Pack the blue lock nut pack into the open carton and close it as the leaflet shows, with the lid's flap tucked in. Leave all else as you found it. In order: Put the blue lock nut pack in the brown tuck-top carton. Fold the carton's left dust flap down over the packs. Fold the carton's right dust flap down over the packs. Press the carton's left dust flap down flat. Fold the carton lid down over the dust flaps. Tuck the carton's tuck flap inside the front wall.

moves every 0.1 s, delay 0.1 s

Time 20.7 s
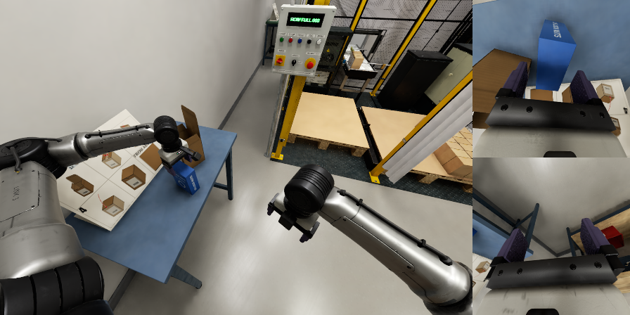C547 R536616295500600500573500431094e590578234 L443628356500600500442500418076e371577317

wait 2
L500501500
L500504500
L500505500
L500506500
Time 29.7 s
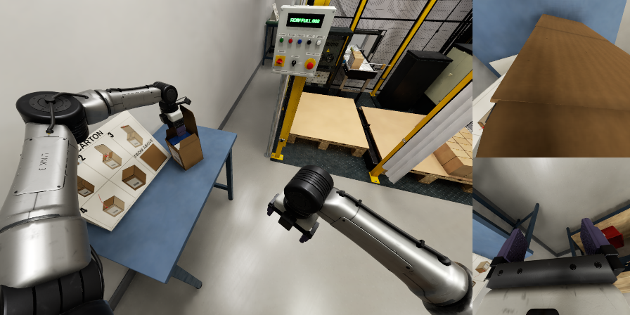C547 R536617295500600500573500431094e590578234 L431620402500600500572500431070e394556332

L508510492
L506514493
L504517495
L502518497
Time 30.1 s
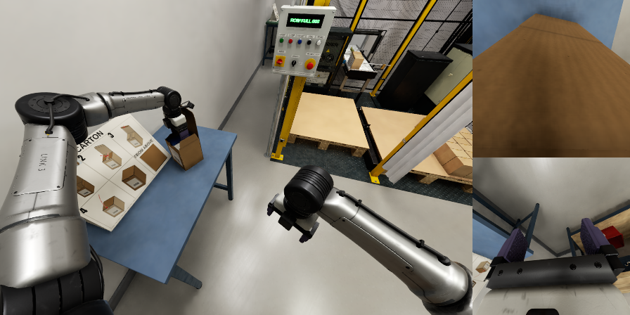C547 R536617295500600500573500431094e590579234 L434625399500600500572500431070e394557332

L501512499
L500502499500500500500
L500486499501500502500
L501472498503500503500
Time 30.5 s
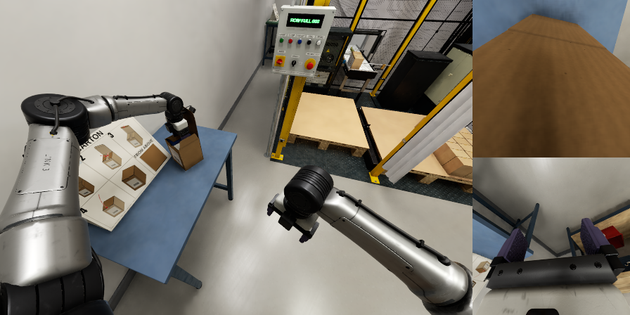C547 R536617295500600500573500431094e590579234 L434628399500600500572500431070e394557332

L504466497505500505500
L506470494506500507500
L512481489507500508500
L516494485507500507500
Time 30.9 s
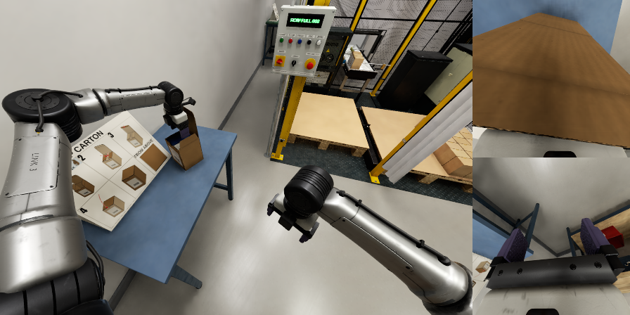C547 R536617295500600500573500431094e590579234 L436616397492599507572510431070e392553330

L512505488506500506500
L504512496505500505500
L497510503
L492506508501500501500
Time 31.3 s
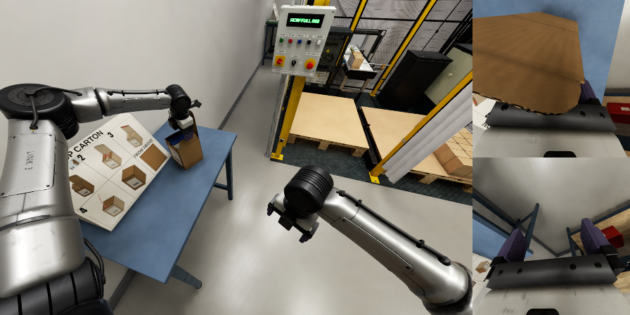C547 R536617295500600500573500431094e590578234 L440616393483597517570524433070e392550330

L489506510501500501500
L489507510502500502500e499506501
L490509509
L491511508500500500500
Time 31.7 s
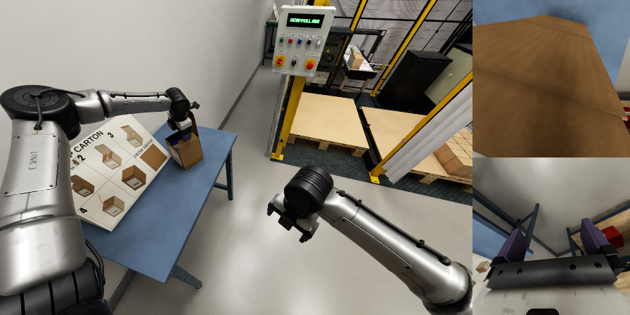C547 R536617295500600500573500431094e590579234 L436619397481596519570527434070e392552330

L494512506497500496500
L497513503493500493480
L500514501490500490500
L502513499490500489500
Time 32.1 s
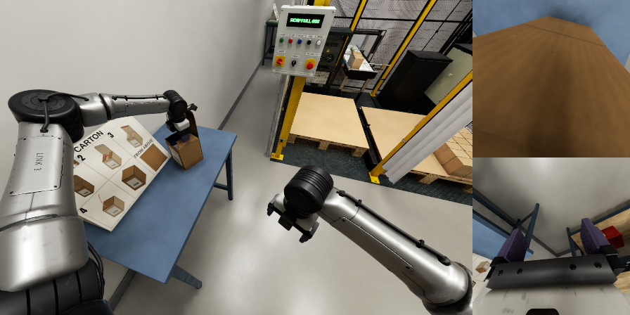C547 R536617295500600500573500431094e590579234 L434625399488599512572517432070e393555331

L502512498492500491500
L501511498494500494500
L500508499497500497500
hold
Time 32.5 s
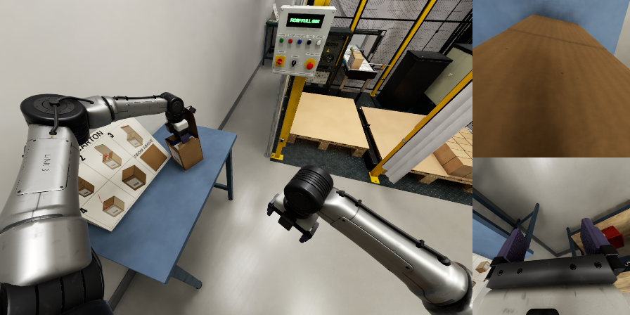C547 R536617295500600500573500431094e590579234 L434629399499600501572501431050e394558332

hold
hold
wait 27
L499494499500500500466
L498484498
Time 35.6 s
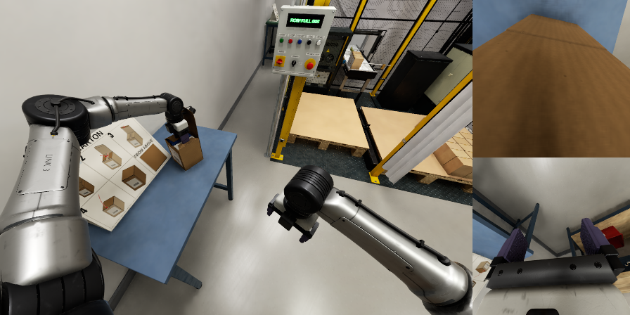C547 R536617295500600500573500431094e590579234 L434629399500600500572500431050e394558332

L496475496
L495470495500496500500
L494468494500485500500
L493468493500473501500
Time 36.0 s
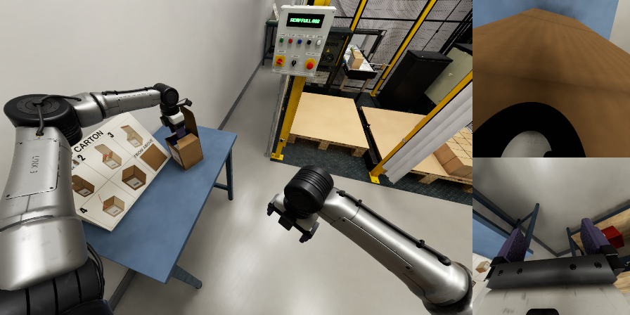C547 R536617295500600500573500431094e590578234 L432617397501600500576500435039e390556330

L493469494500465501500
L495468495500459500500
L498468498499456500500
L502469502499454500500e505489500
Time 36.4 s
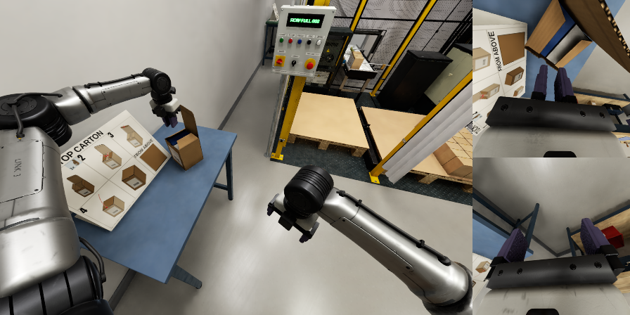C547 R536617295500600500573500431094e590579234 L430603395500600501599500485016e385554326

L507470507500454500500
L511474512500456500500
L516479517500460500500
L520486520500466500500
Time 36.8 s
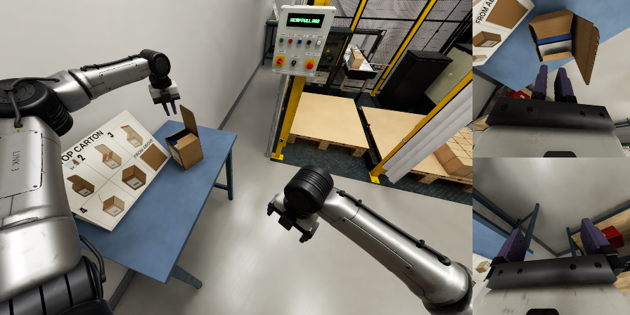C547 R536617295500600500573500431094e590578234 L433591399500600500587500550016e391547328

L522495522500478500500
L521503521500489500500
L516507516
L510509510
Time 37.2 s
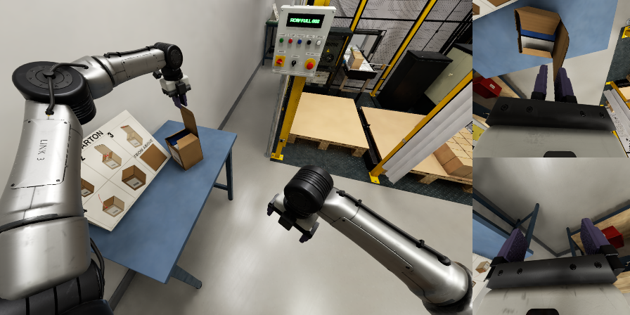C547 R536617295500600500573500431094e590578234 L442590408500600499569500573016e406542333

L504513505
L501516501501500500494
L500515500
L500511500500500500490
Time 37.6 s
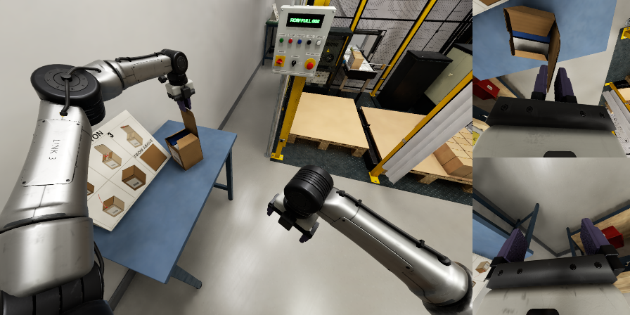C547 R536617295500600500573500431094e590578234 L444596409500600500569500573016e410544335

L500506500
hold
hold
L499500501501500499500
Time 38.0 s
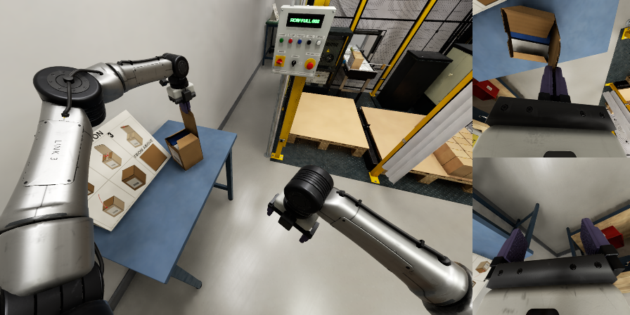C547 R536617295500600500573500431094e590578234 L444598409500600500569500573003e410545335

L501501502505500495500
L502501502510500490500
L502502503516500485500
L502502503521500480500
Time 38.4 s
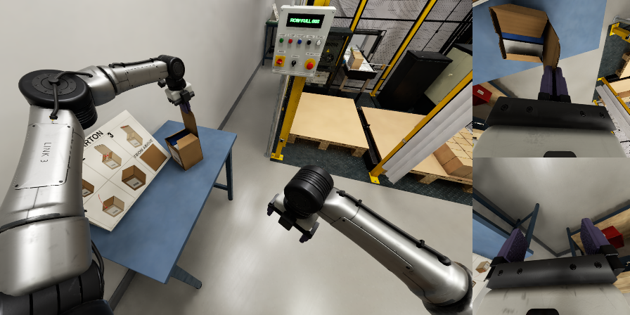C547 R536617295500600500573500431094e590579234 L445598411513598514567480571004e400547332

L503503504524500477500
L504503504524500476500
L503503503517501484500
L501502501506500494540
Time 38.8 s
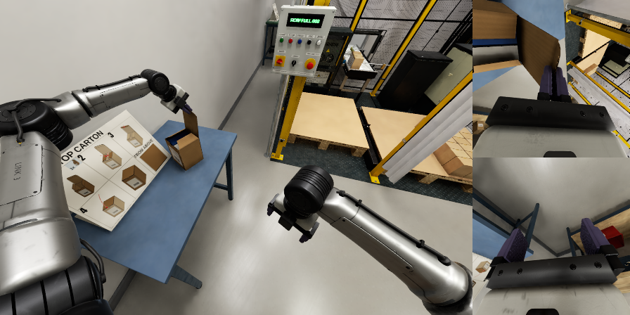C547 R536617295500600500573500431094e590578234 L446598412540582542556442560004e384558326

L500501500495500505540
L499500500487500513540
L499495499484500515540
L498489497484500515532
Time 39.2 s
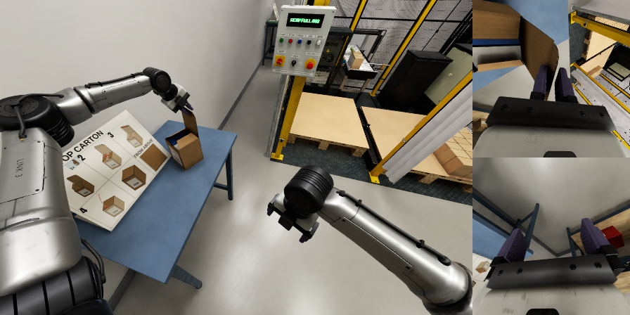C547 R536617295500600500573500431094e590578234 L446598412531589533561454564023e386555327

L498484498486500514500
L501481501488500512500
L508485509491500508500
L515491514494500505500
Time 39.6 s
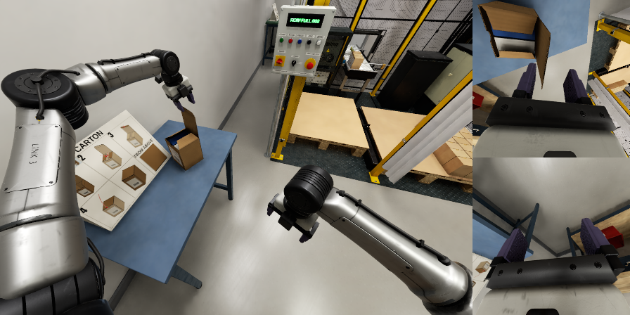C547 R536617295500600500573500431094e590578234 L446591412514598514568480571050e400544332

L513498512497500503500
L507501506
hold
L500500501
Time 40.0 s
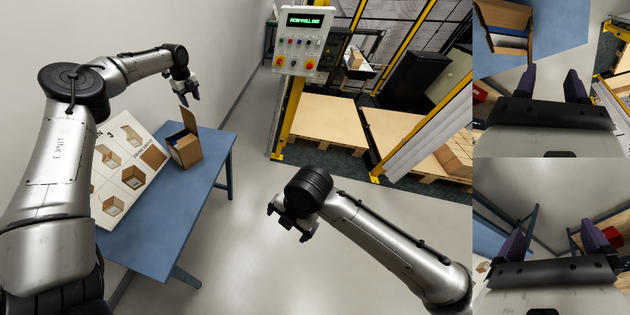C547 R536617295500600500573500431094e590578234 L450590416510599510568485572050e414543336

hold
L501500500
hold
hold
